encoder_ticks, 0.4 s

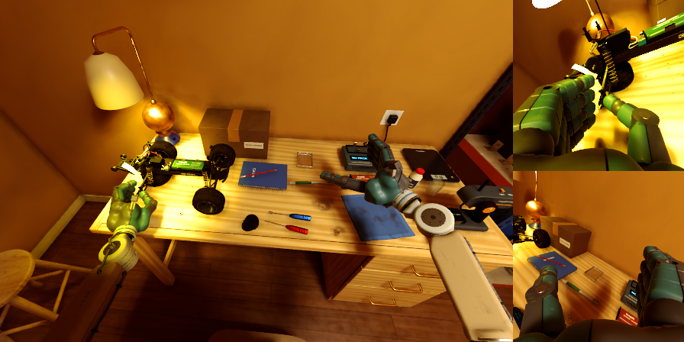R joints 3 28 100 81 -29 22, 627 -262 222, 87 48 -13, 49 -82 28, 156, tips 0 -96 181, 43 93 184, 14 93 184, -14 93 184, -43 93 184. L joints -11 21 92 -58 -20 144, 542 494 76, 91 37 -21, 24 -85 -47, 15, tips 0 23 180, 43 -17 184, 14 -17 184, -14 -17 184, -43 -17 184. Torso joints 544. Camera 101 7 695, 70 6 -71, 8 -100 0
2078,2361,3188,2966,1713,2298,156,0,-96,181,43,93,184,14,93,184,-14,93,184,-43,93,184,1927,2292,3100,1392,1820,3689,15,0,23,180,43,-17,184,14,-17,184,-14,-17,184,-43,-17,184,544

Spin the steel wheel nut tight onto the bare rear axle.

2078,2361,3188,2966,1713,2297,156,0,-96,181,43,93,184,14,93,184,-14,93,184,-43,93,184,1929,2288,3088,1363,1826,3715,14,0,23,180,43,-17,184,14,-17,184,-14,-17,184,-43,-17,184,544
